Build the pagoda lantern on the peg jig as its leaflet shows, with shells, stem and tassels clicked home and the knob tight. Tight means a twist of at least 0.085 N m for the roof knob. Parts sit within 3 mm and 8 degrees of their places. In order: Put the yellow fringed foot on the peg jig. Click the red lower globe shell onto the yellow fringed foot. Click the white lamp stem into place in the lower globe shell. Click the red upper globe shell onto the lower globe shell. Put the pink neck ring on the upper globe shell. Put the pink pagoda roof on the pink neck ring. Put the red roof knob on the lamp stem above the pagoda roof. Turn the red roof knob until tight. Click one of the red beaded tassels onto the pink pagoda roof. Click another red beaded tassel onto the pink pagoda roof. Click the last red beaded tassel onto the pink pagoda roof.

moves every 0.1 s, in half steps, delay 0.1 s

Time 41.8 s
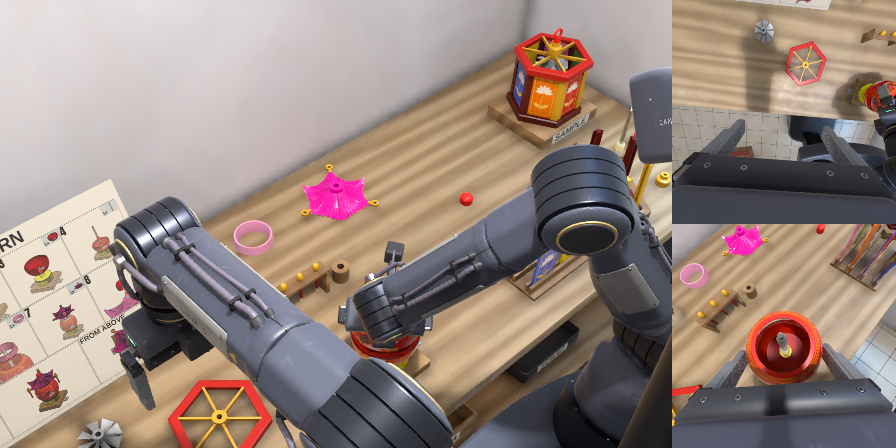C546 R516761443505584555600500491105e560651397 L454710385500600500577500564110e505642327

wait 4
R504498500
hold
hold
hold
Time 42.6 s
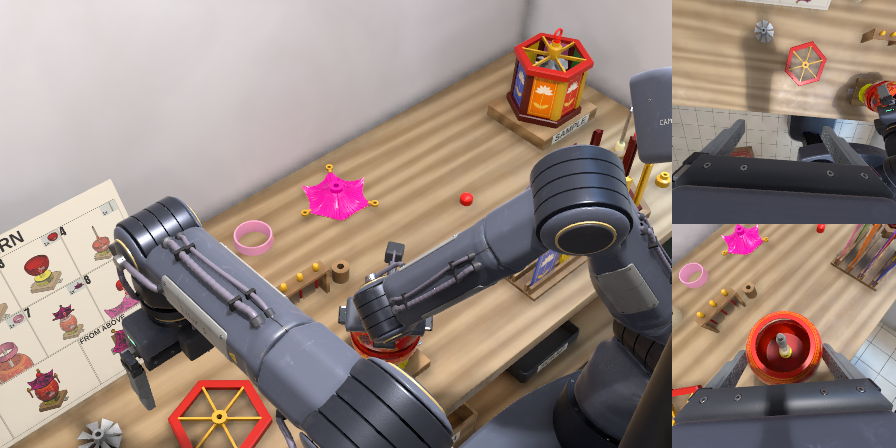C546 R516761443505584554600500491105e560651398 L454710385500600500577500564110e505642327

R502502500
R504506500
R504510500
R504510500
R504510500498500500500
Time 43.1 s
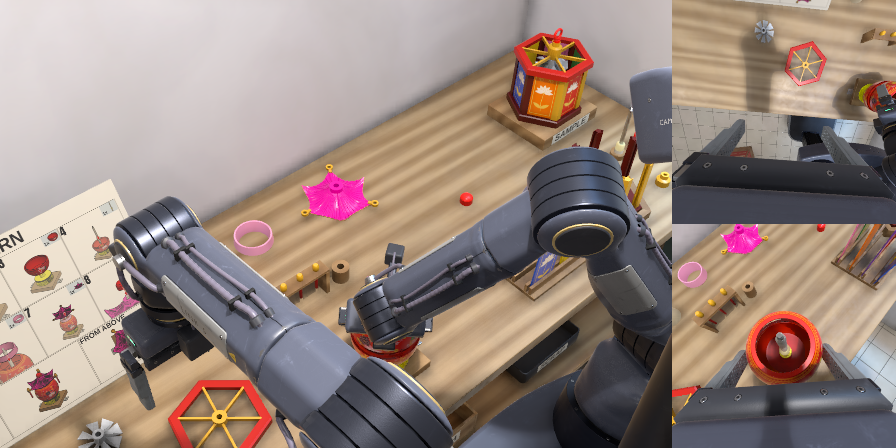C546 R516762443505584554600500491105e559652397 L454710385500600500577500564110e505642327

R504510500
R502510500
R502510498
R502510498
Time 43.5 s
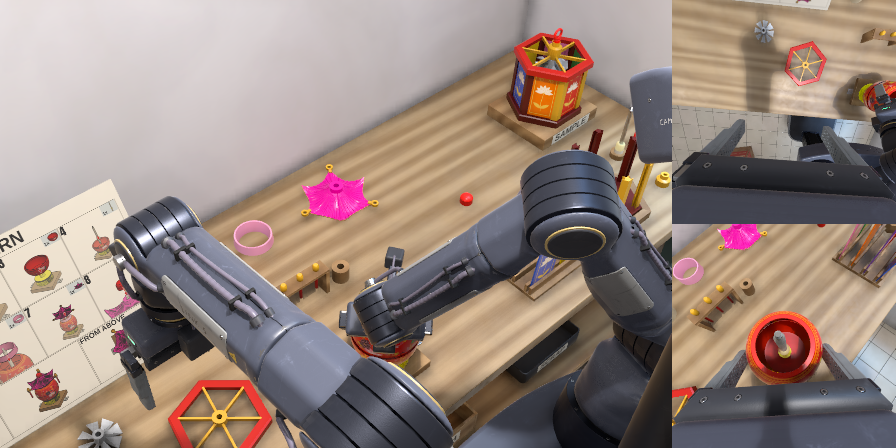C546 R516765443505584554600500491105e558653397 L454710385500600500577500564110e505642327

R504510500
R504508500
hold
hold
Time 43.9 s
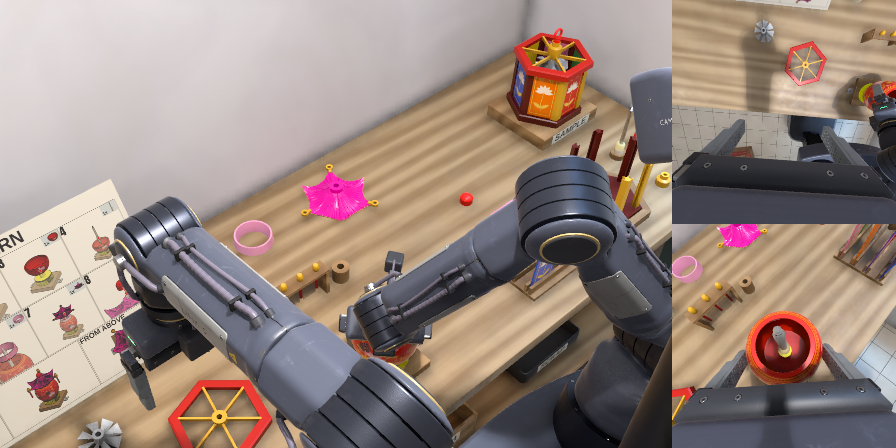C546 R516766443505584554600500491105e556654396 L454710385500600500577500564110e505642327

R502498500500500500500
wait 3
R504500500500500500514
hold
hold
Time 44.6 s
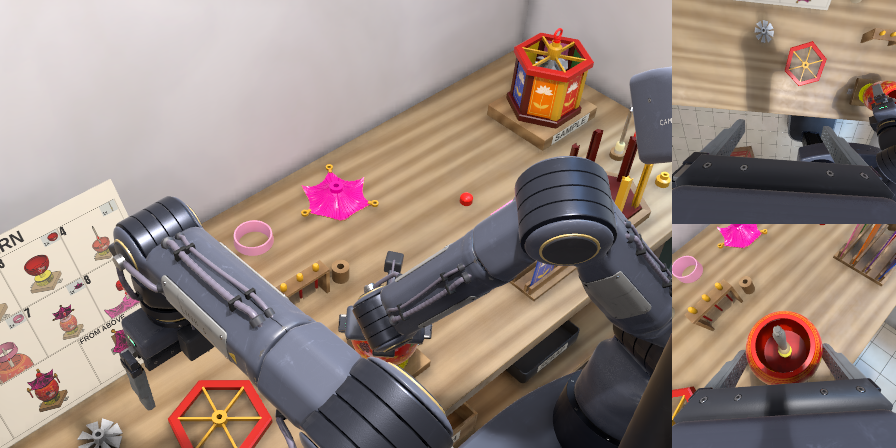C546 R516766443505584554600500491105e556654396 L454710385500600500577500564110e505642327

hold
R502498500
R502480500
R502454500500500502482
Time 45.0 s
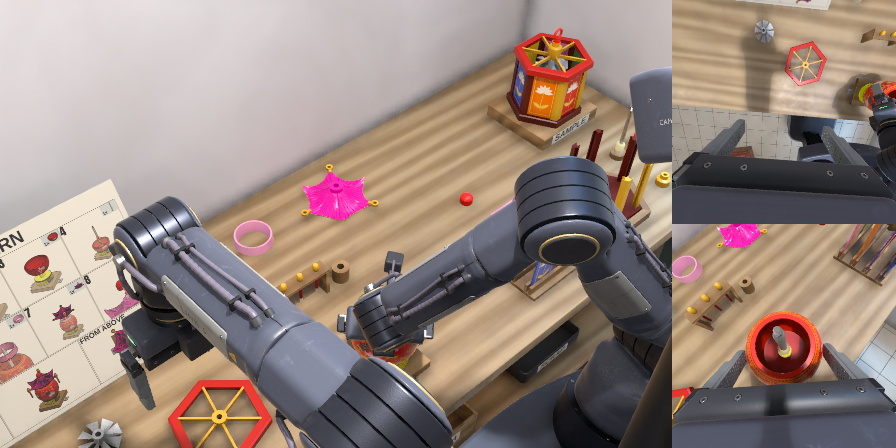C546 R516766443505584554600500491110e556654396 L454710385500600500577500564110e505642327

R497424506498492502500
R491404513496480500500
R472410535496474500500
R454430559496470500500
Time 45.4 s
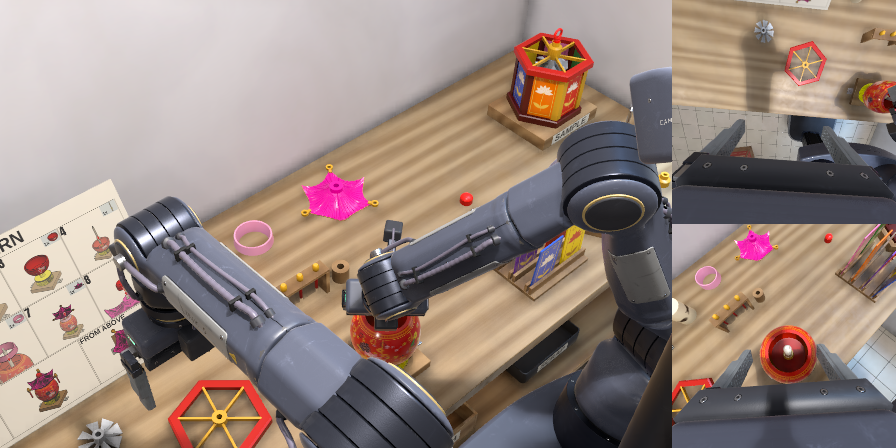C546 R514750445500585553600500500092e567646401 L454710385500600500577500564110e505642327

R437464580498470500500
R433490587498470500500
R428510589496468500500
R428522589496468500500
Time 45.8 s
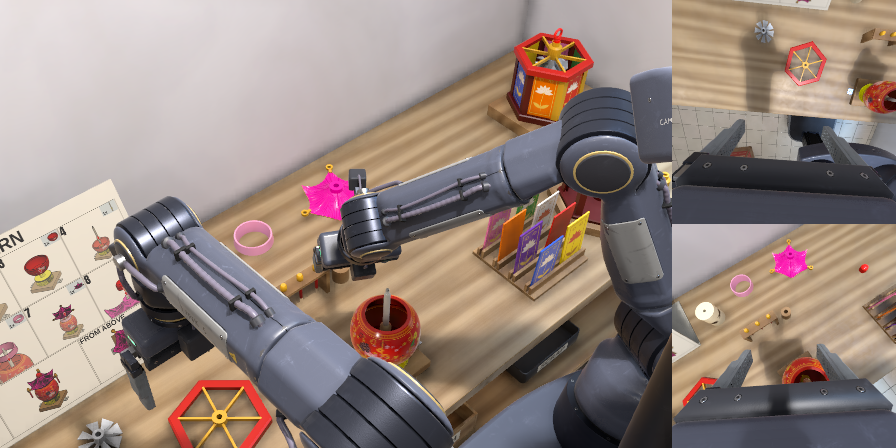C546 R501744461489586549598500521092e569646414 L454710385500600500577500564110e505642327

R431532587496468500500
R433538585496468500500
R433542585496468500500
R433546583496468500500
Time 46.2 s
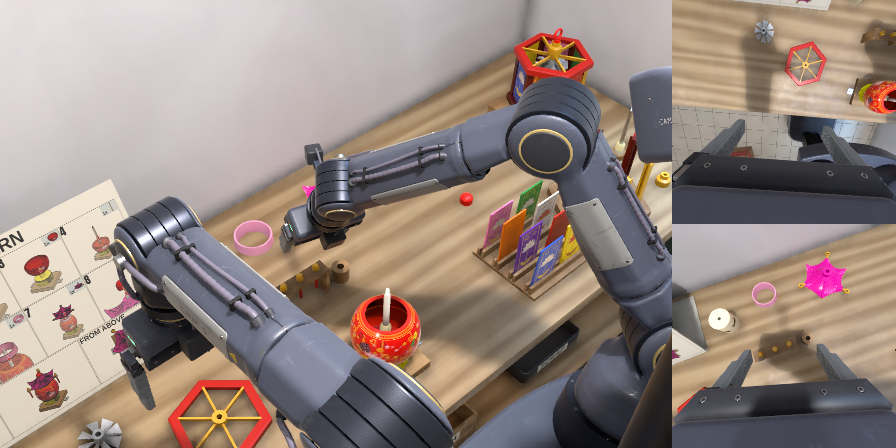C546 R486751480480588543590499543092e560654430 L454710385500600500577500564110e505642326

R435548580498468500500
R435550580498468500500
R434552578496468500500
R436556576496468500500
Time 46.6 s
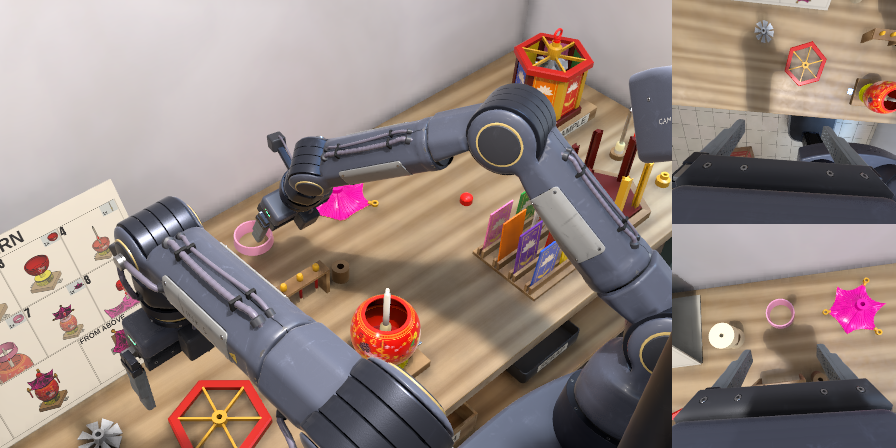C546 R472760497473589536578499562092e552668447 L454710385500600500577500564110e505642326

R440562572496470500500
R445568565498470500500
R461566546498474500500
R479556524498482500500
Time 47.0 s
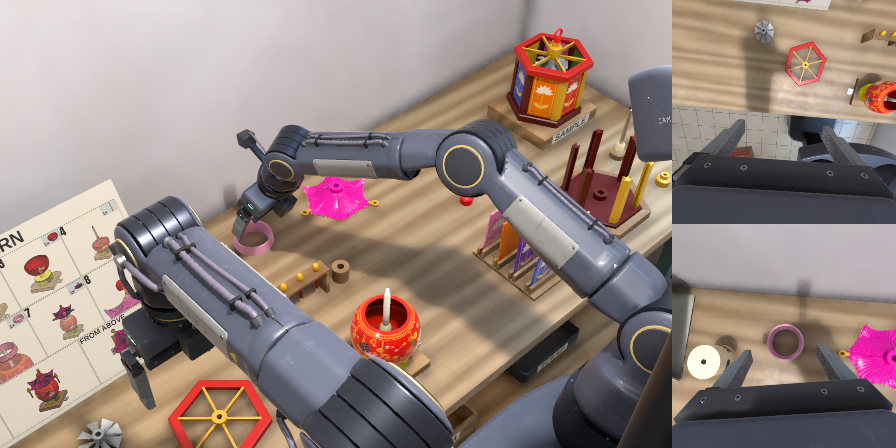C546 R460774512467591527563500578092e546693461 L454710385500600500577500564110e505642326

R493534509500490500500
R498514502
hold
hold
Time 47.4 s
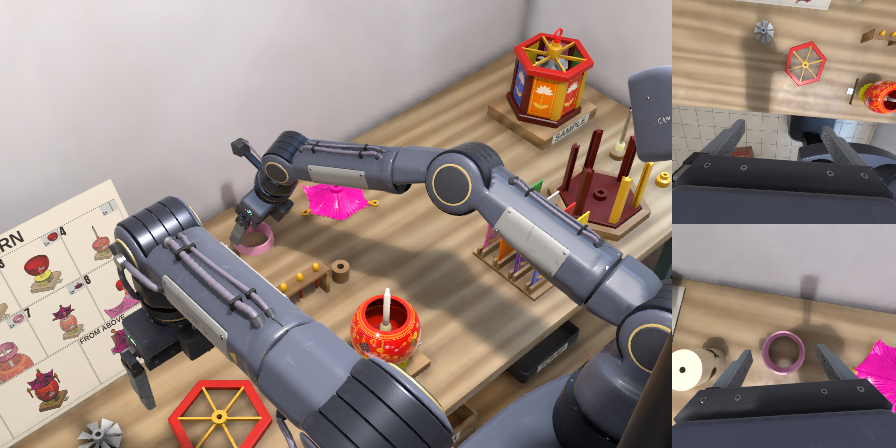C546 R458780514466591524558500582092e544704463 L454710385500600500577500564110e505642326

hold
hold
R500520496
R498540496
R500546498
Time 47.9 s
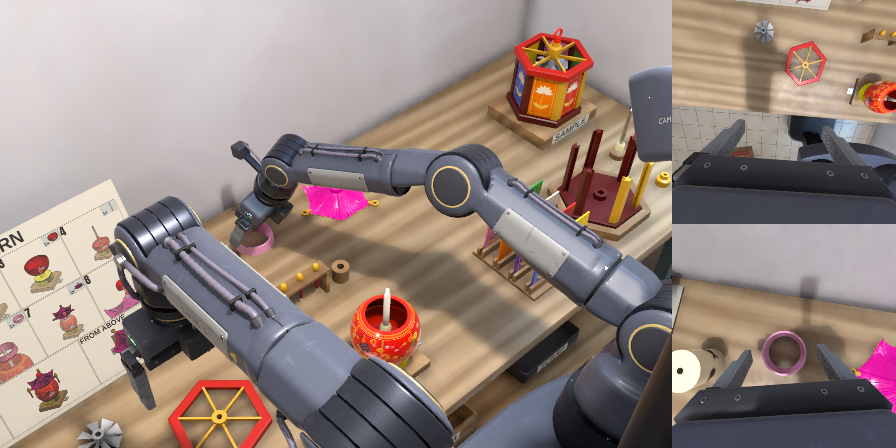C546 R457783514466591524558500582092e544705463 L454710385500600500577500564110e505642326

R500530500500500502500
R502516498
hold
hold
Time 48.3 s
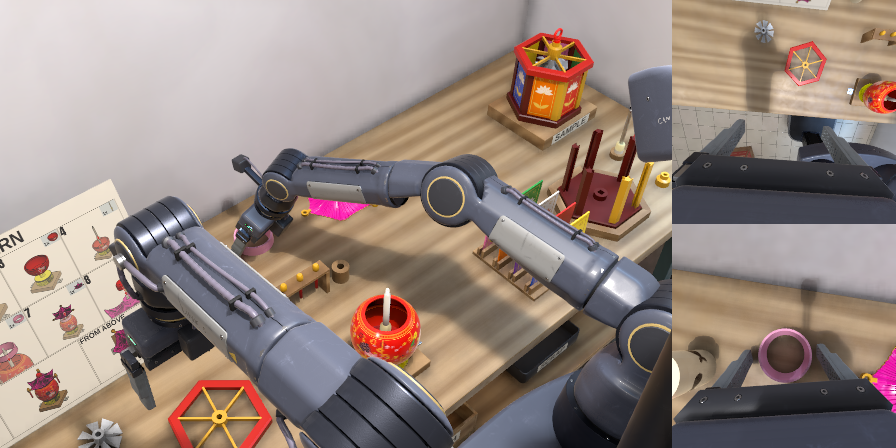C546 R457789514465591524558501582092e542710463 L454710385500600500577500564110e505642326

R502498500500500500468
hold
hold
hold
hold
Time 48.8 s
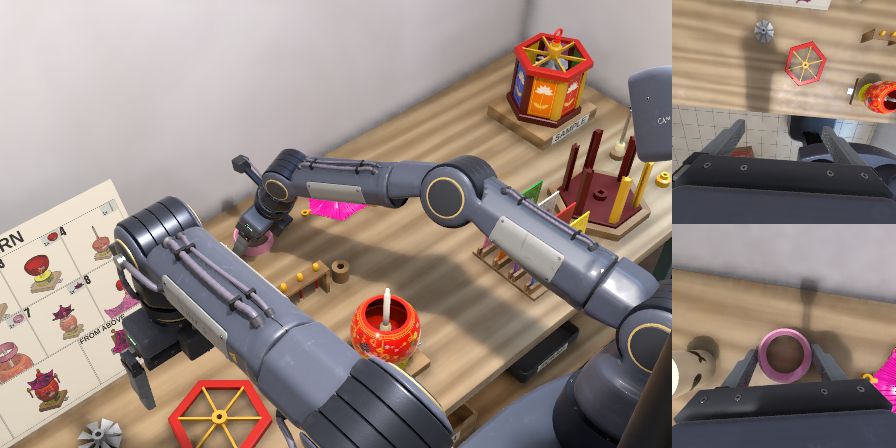C546 R457789514465591524558500582073e542711463 L454710385500600500577500564110e505642326

hold
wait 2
R507472495500498500500
R511444489500496500500
R525422470500490500500
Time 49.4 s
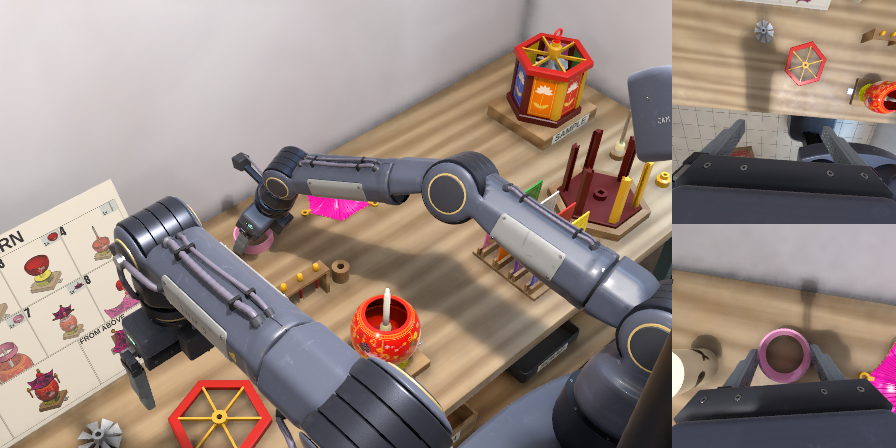C546 R457785513465591524557500582073e543709463 L454710385500600500577500564110e505642326

R543418450500486500500
R557422438500484500500e562382500
R562426430500484500500e567392495
R564434426498484500500
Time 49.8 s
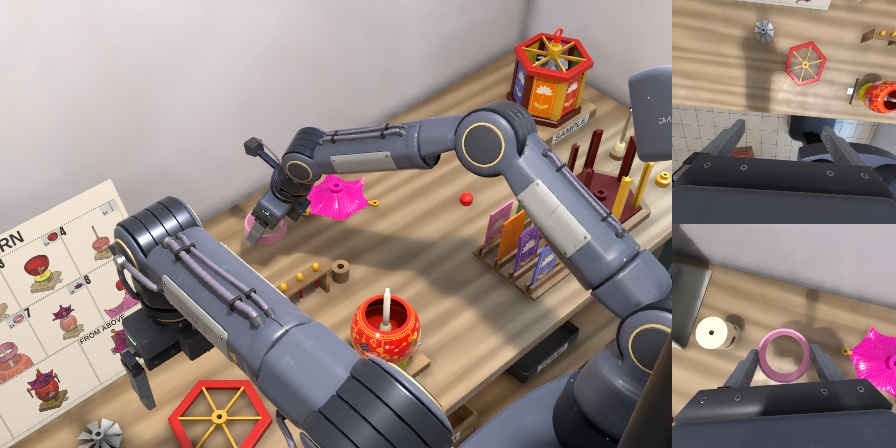C546 R466769503463590521549500587073e552686464 L454710385500600500577500564110e505642326

R564438424498484500500
R564440422498484498500
R564444422500484498500
R569444421500484500500
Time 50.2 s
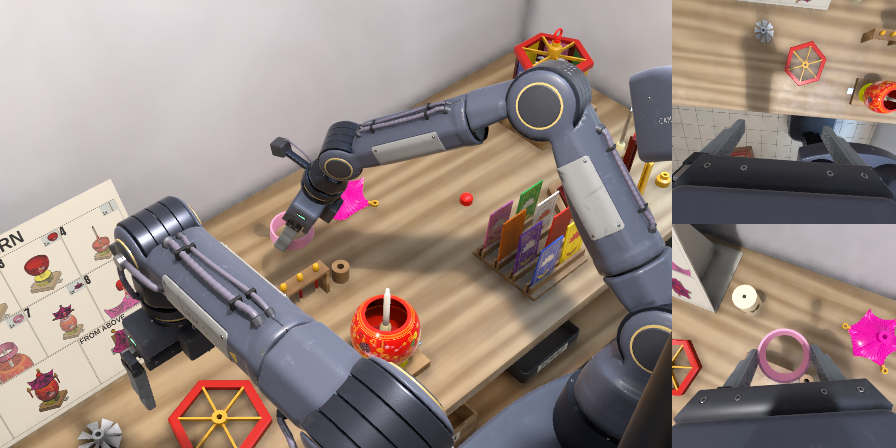C546 R479757488461591516539500592073e566667460 L454710385500600500577500564110e505642326

R569446421498484500500
R569446421498484498500
R569448419498482498500
R569452419500482500500
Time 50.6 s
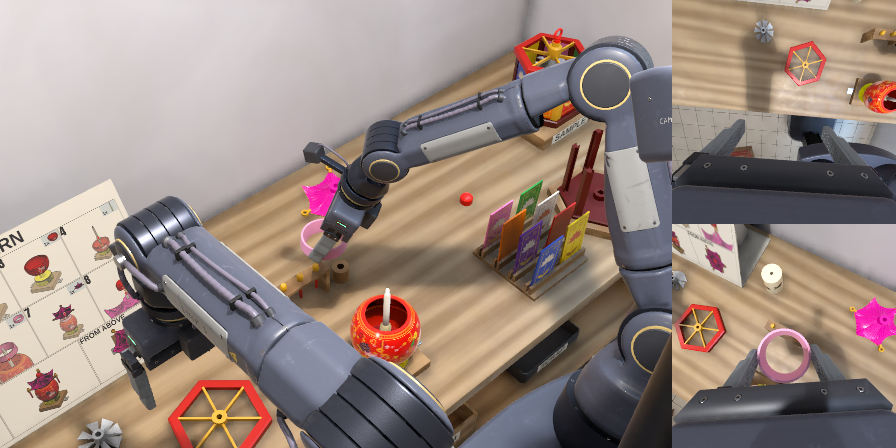C546 R493746472459591512528500596073e582654453 L454710385500600500577500564110e505642326

R569454419500484500500
R571460419498484498500
R569470419498484498500
R562494428500486500500
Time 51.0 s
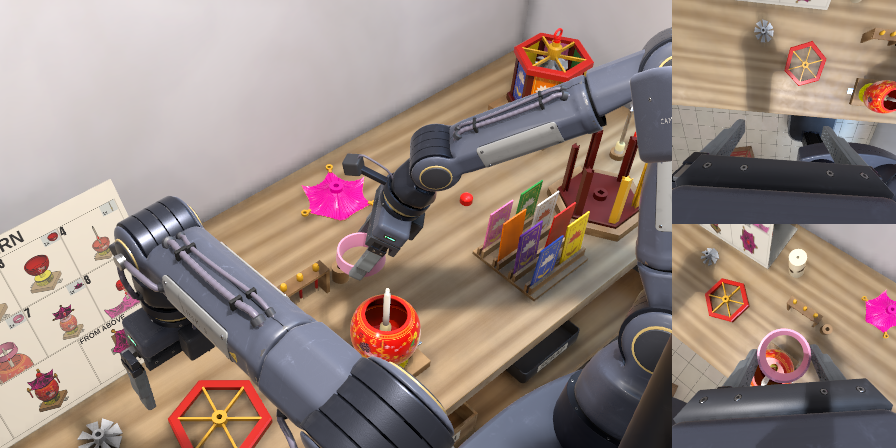C546 R507737455458591507517500599073e598646445 L454710385500600500577500564110e505642326

R548520443500488500500
R528550467498492500500
R509570487
R502568498
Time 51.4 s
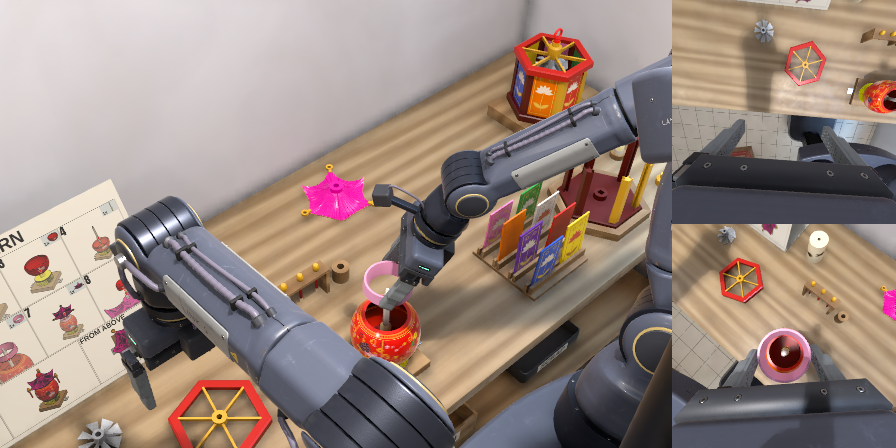C546 R516743445458591504510500600073e605644441 L454710385500600500577500564110e505642327

R502550498
R504526498
R502508498
hold
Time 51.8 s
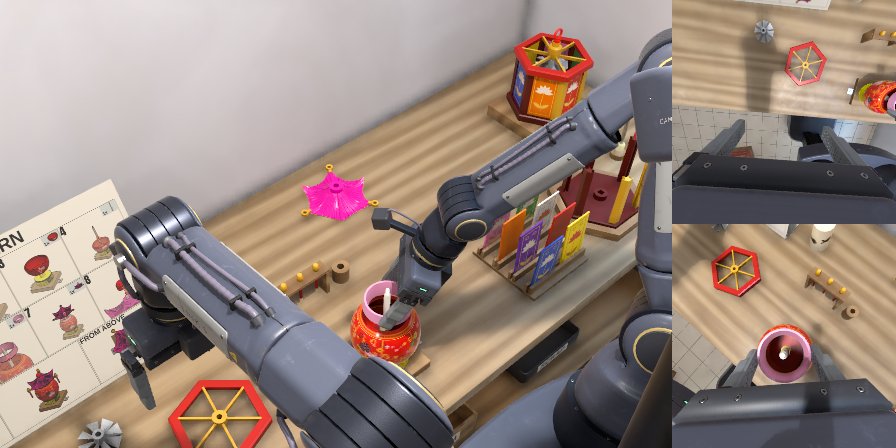C546 R516752445458591503510501600073e597645444 L454710385500600500577500564110e505642326

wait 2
R502502500
R502506500
R502510500
R500510498
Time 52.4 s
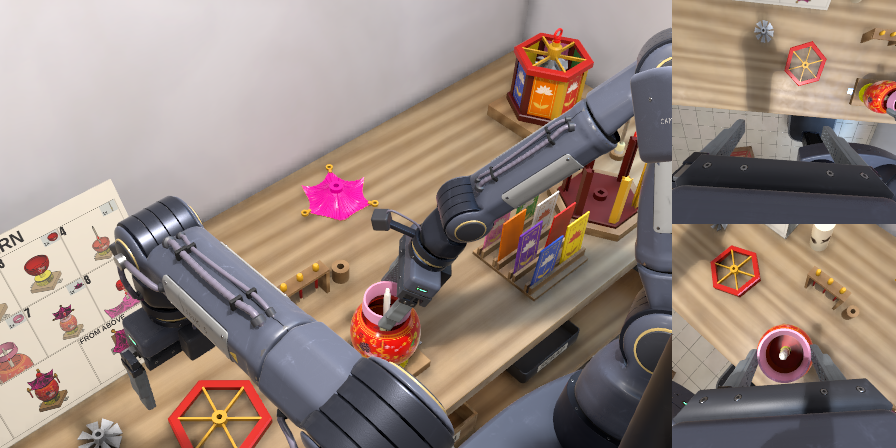C546 R515753445458591503510501600073e596645444 L454710385500600500577500564110e505642326

R500510498
R502510498
R502510498
R502510498
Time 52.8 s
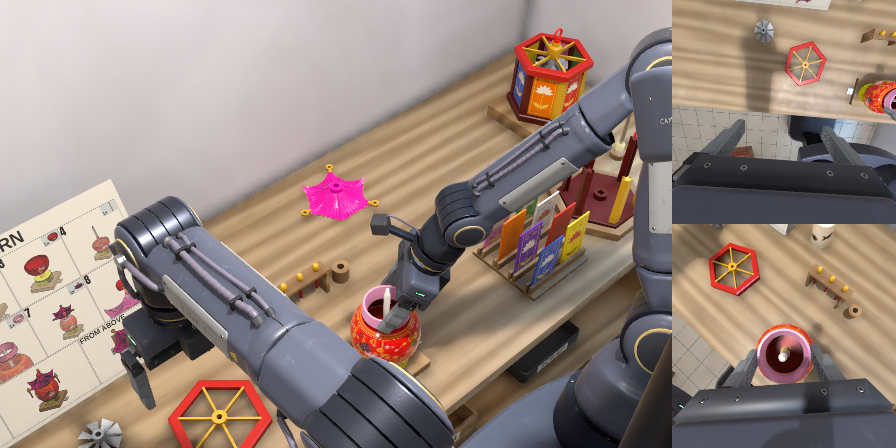C546 R515755445458591503510501600073e594646444 L454710385500600500577500564110e505642327

R502508500
R502504500
R502500500502500498500
hold
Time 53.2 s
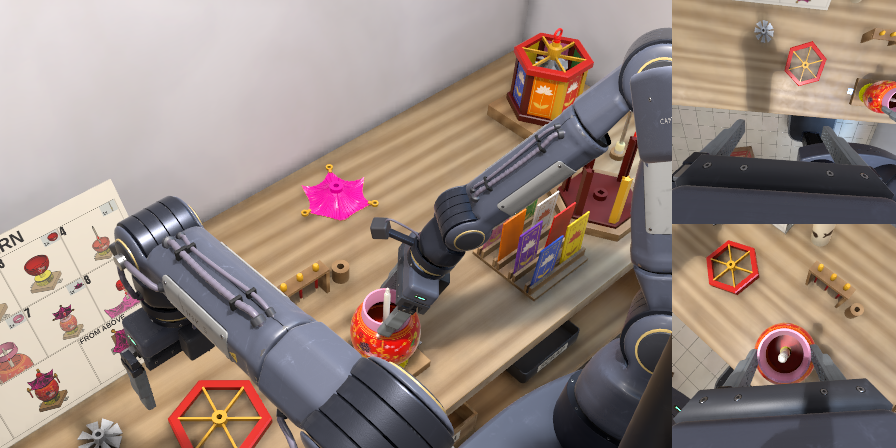C546 R515757445458591503510501600073e593646444 L454710385500600500577500564110e505642326

R502500498500500500500
R502500500500500500519
hold
hold
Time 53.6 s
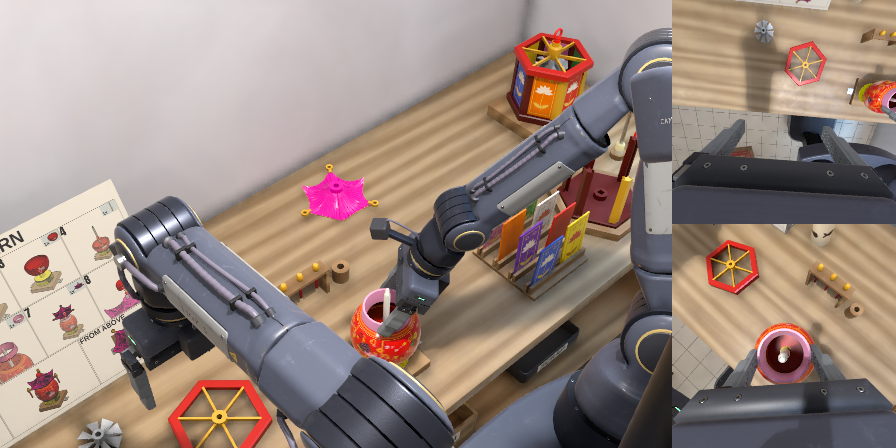C546 R515757445458591504510500600073e593646444 L454710385500600500577500564110e505642327

R502500498
hold
hold
R502484500
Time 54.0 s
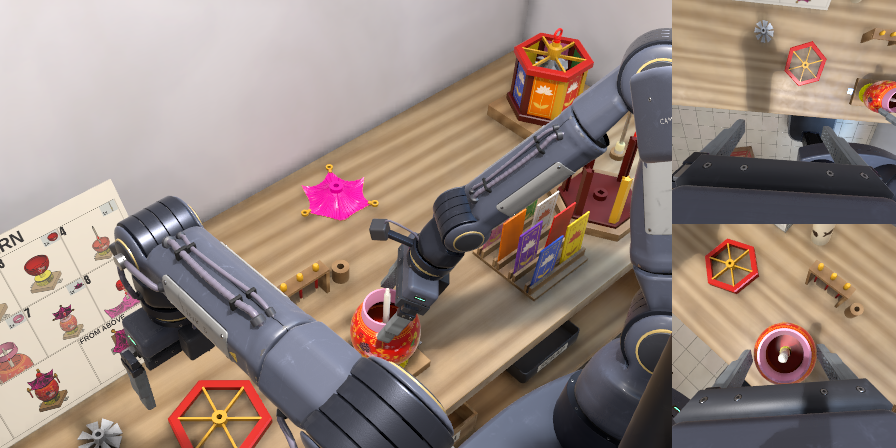C546 R515757445459591504510500600092e592646444 L454710385500600500577500564110e505642327

R502456500
R499426506500504502460
R499404514500510504460
R495402532500512504460
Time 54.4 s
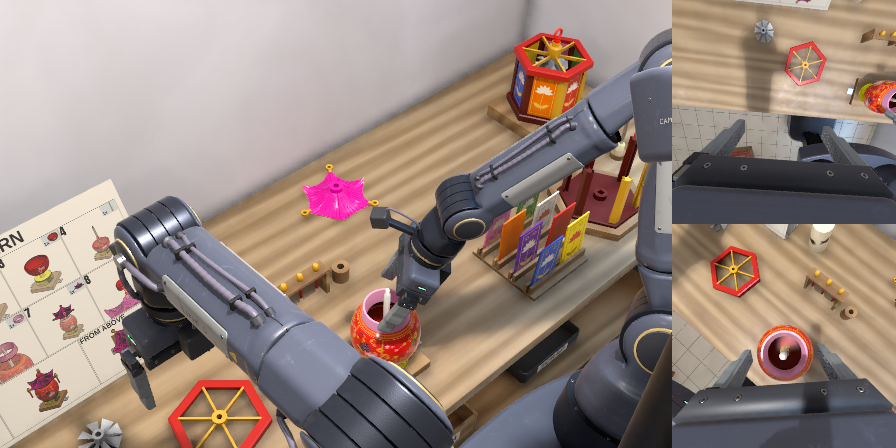C546 R515749446458591505511500599092e599644443 L454710385500600500577500564110e505642326

R490412557502514504500
R483440583502514504465
R481474601500514504500
R481502609500514504500
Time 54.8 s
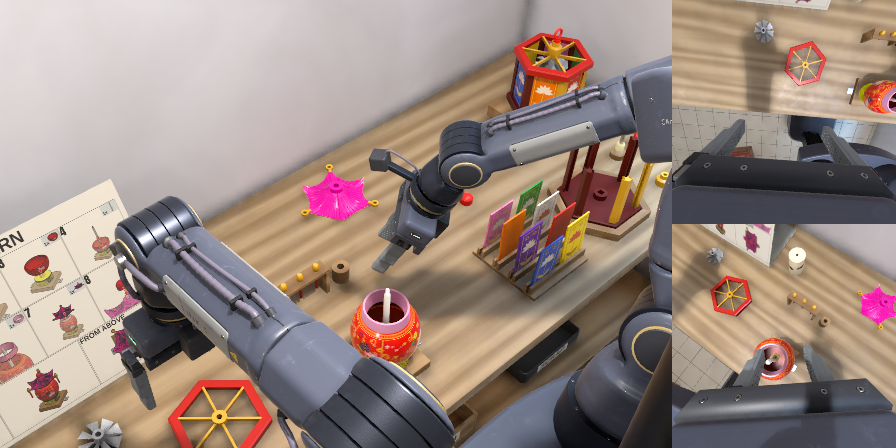C546 R513732456456589509520500598052e607643440 L454710385500600500577500564110e505642327

R480522611502514504500
R479536606504514504500
R481546603504514504500
R481550603502514504500e460540558
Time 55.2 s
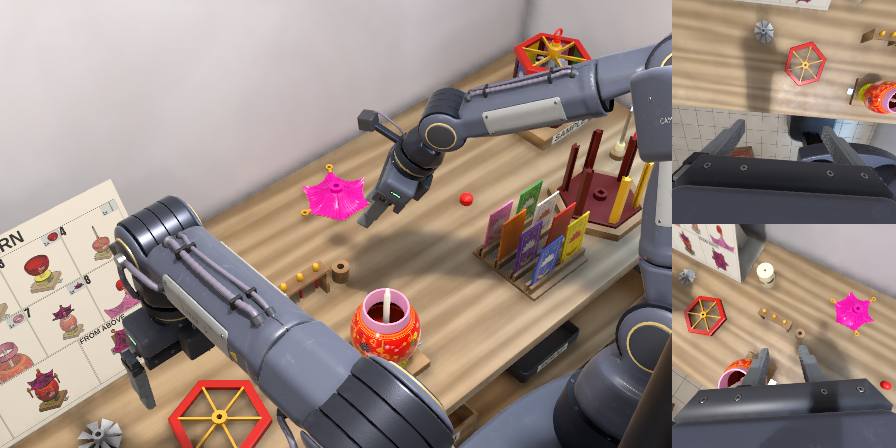C546 R508735479455588513529500596041e601647449 L454710385500600500577500564110e505642326

R484552599502514504500
R484554599504514504500
R482556599504514504500
R482554597504514504500
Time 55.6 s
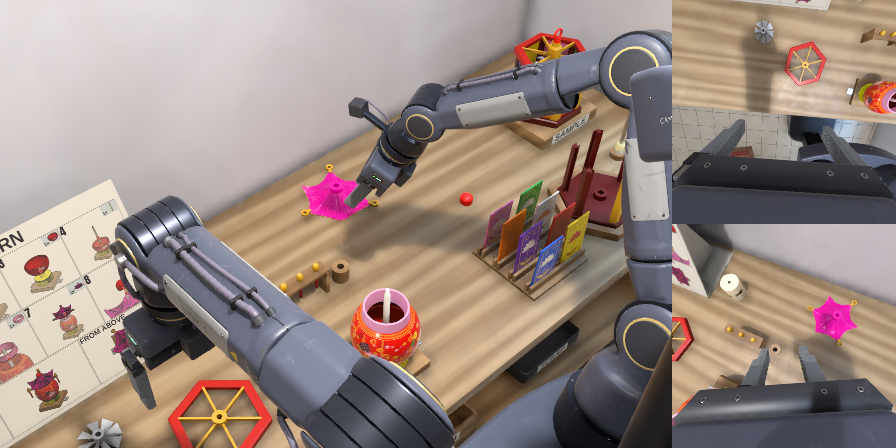C546 R504747501455587519539500592041e593656460 L454710385500600500577500564110e505642326

R482556597504514504500
R482556599504514504500
R482558599502514504500
R482558593502514502500
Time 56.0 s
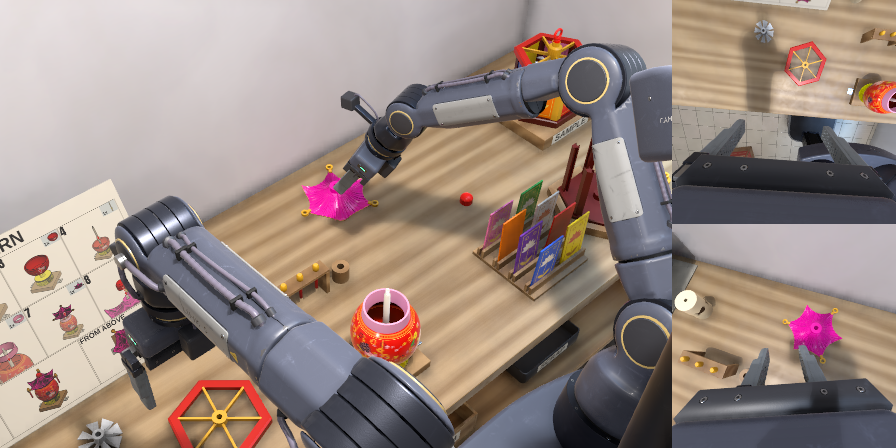C546 R500758521455586525548500588041e585669471 L454710385500600500577500564110e505642326

R485560587504514502500
R487554571504512504500
R491546551504508504500
R493530527502504502500
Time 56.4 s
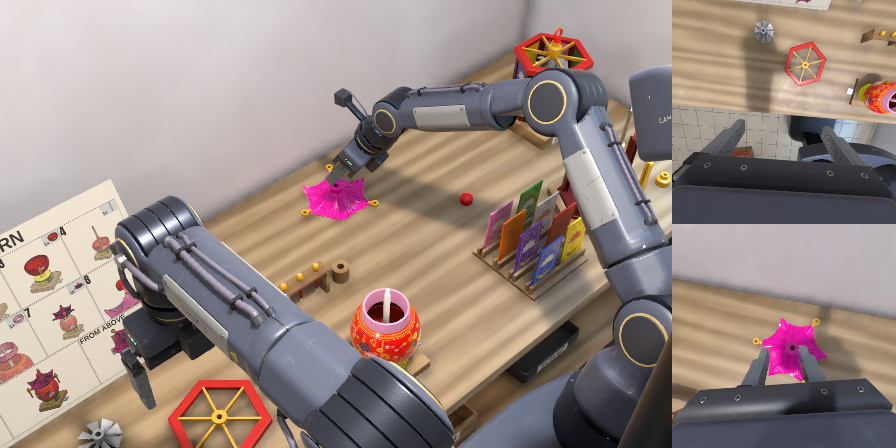C546 R497771540456585530556500583041e577684479 L454710385500600500577500564110e505642326

R497512508502502500500
R500500500
hold
hold
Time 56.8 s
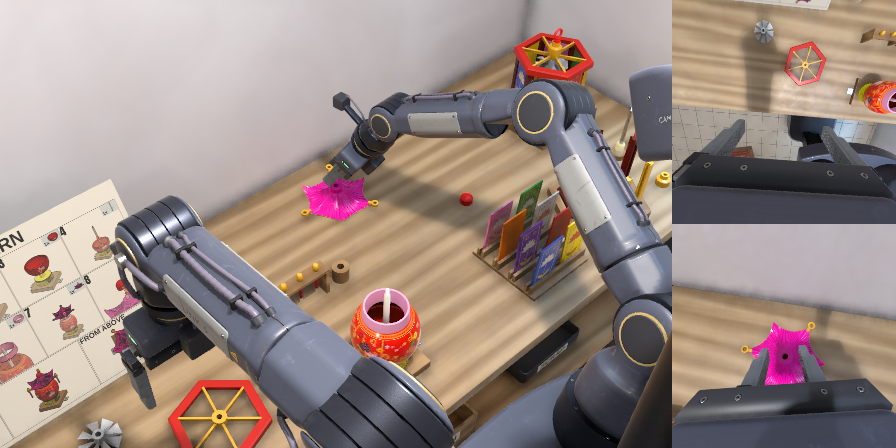C546 R496775543456584531557500582041e575689480 L454710385500600500577500564110e505642326

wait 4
R500498498
hold
hold
hold
R502518498
R502538498
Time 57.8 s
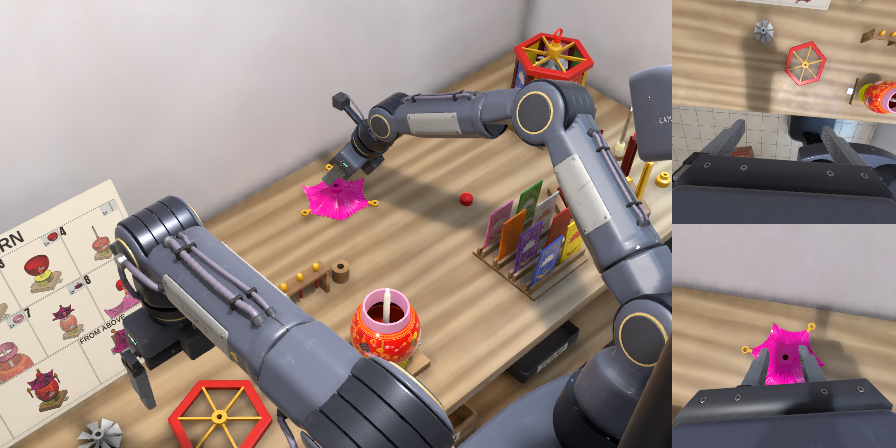C546 R496775543456584532557499582041e575689480 L454710385500600500577500564110e505642326

R502544498500502502500
R500532500
R502518498
hold
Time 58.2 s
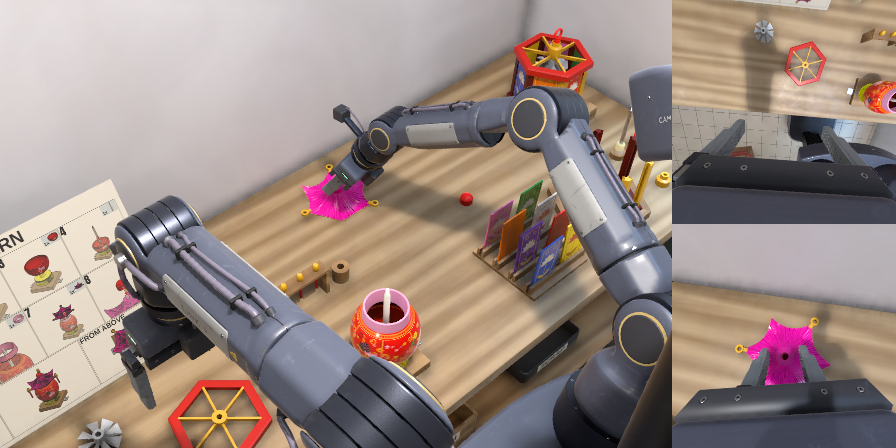C546 R496783543455584532558500581041e574693481 L454710386500600500577500564110e505642326

hold
R500496498500500500473
R500498498
hold
hold
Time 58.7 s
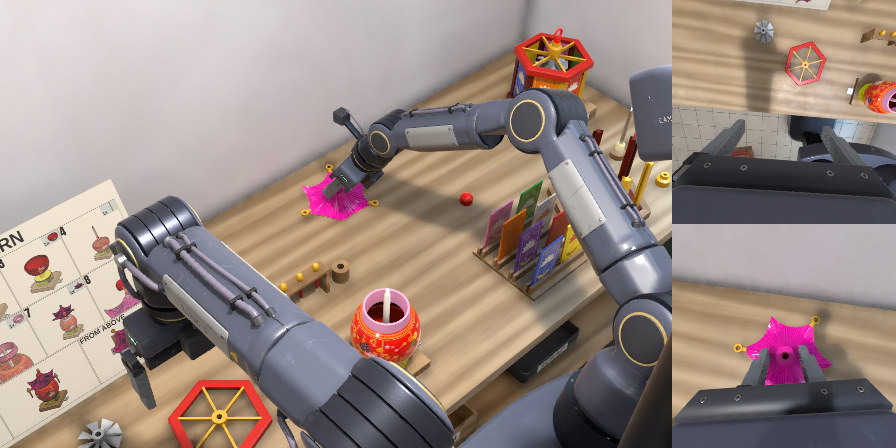C546 R496783543455584532558500581041e574694481 L454710385500600500577500564110e505642326

hold
hold
hold
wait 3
R502470498500496500500
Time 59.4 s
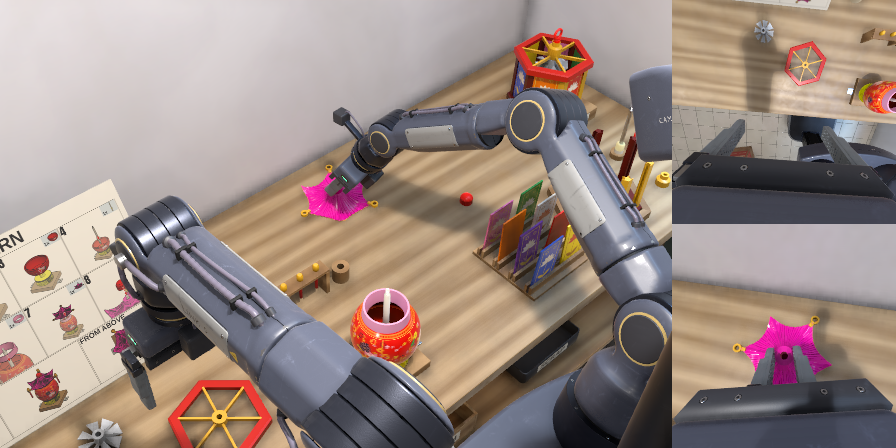C546 R496784543455584532558500581025e574694481 L454710385500600500577500564110e505642326

R503442494500490500500
R504414480500482500500
R506406462500476500500
R510402445500472500500
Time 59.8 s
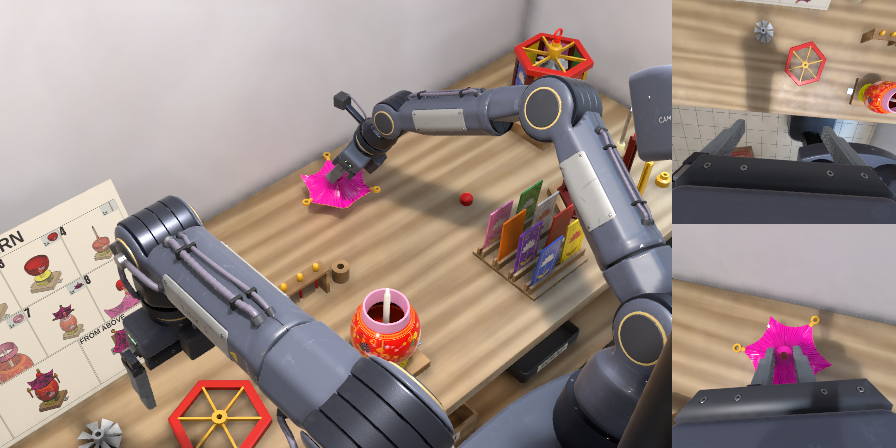C546 R496771541453584528550500586025e578688481 L454710386500600500577500564110e505642326

R513412431498472500500
R515420417498472500500
R516430407500470500500
R518438401500470500500
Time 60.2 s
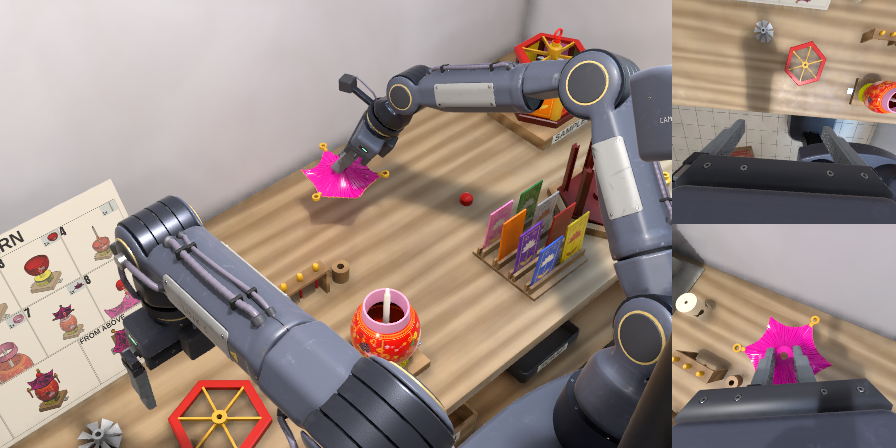C546 R499753526448584518532500595025e588675477 L455710385500600500577500564110e505642326

R521446398498470500500
R521452394498470500500
R521456394498472500500e547466473
R522460390498472500500
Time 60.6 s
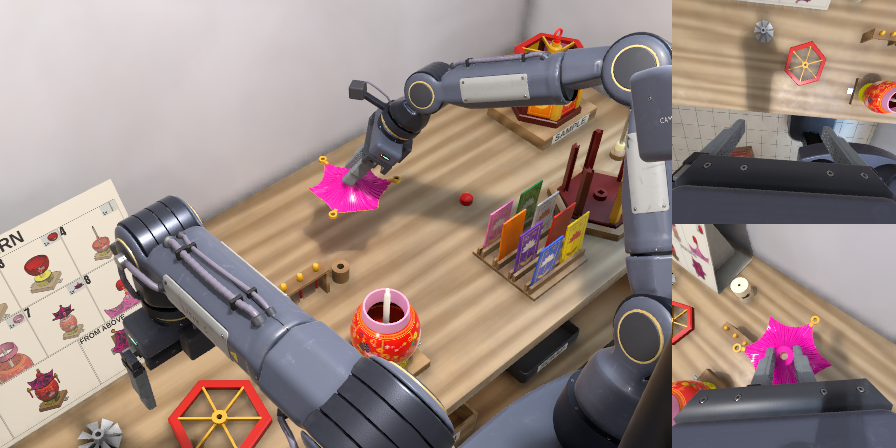C546 R503742505446584507512500599025e599664470 L454710385500600500577500564110e505642326

R524464390500472500500
R524466388500470500500
R524466388500470500500
R522470390498472500500
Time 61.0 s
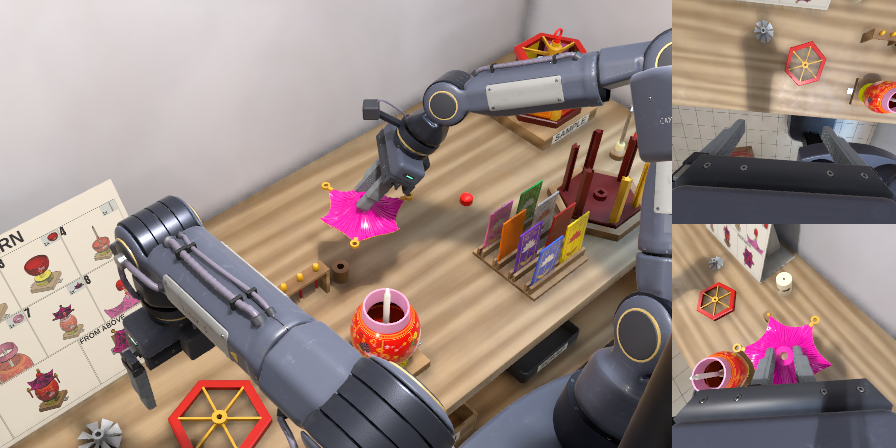C546 R507735482445584496491499600025e608657463 L455710385500600500577500564110e505642326

R524472390498472500500
R524478386498470500500
R524486388500470500500
R523504398500472500500
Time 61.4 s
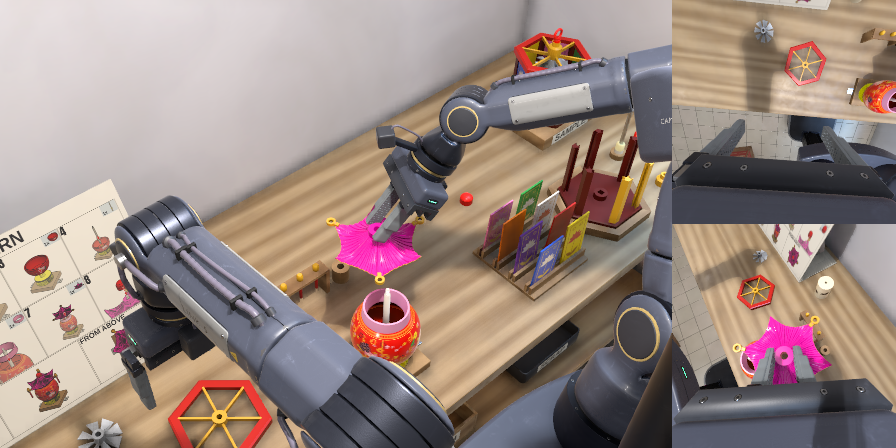C546 R512730459448584484471500596025e614652455 L455710385500600500577500564110e505642326

R521522414498476500500
R512536447498484500500
R504538478
R502524496500498500500
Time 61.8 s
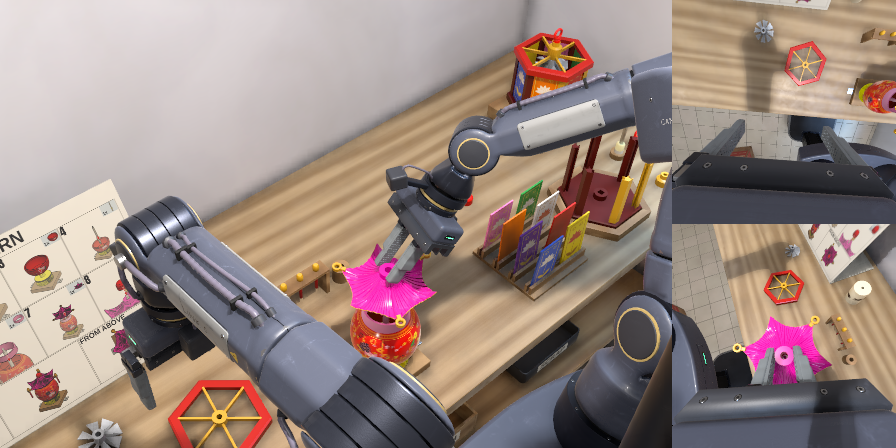C546 R515735444451584477458500591025e615651454 L454710385500600500577500564110e505642327

hold
hold
hold
hold
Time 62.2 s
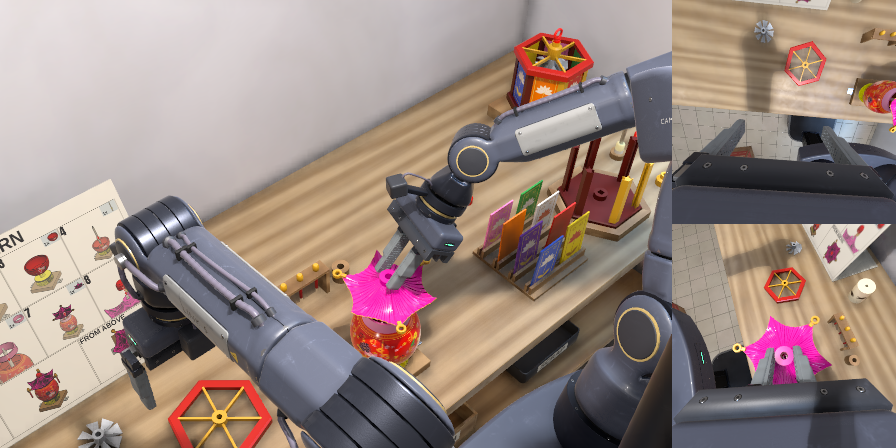C546 R515737444451584477457500590025e614652455 L454710385500600500577500564110e505642326

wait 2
R500502498
R500506500500498500500
R502510500500498502500
R502510500
R502510498
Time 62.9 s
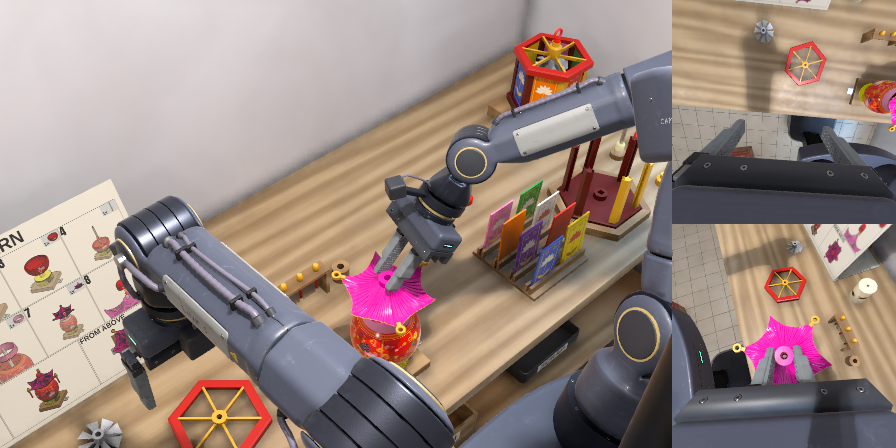C546 R515738445451584476457500590025e613652456 L454710385500600500577500564110e505642326

R502510498
R502510498
R502510498
R502508498
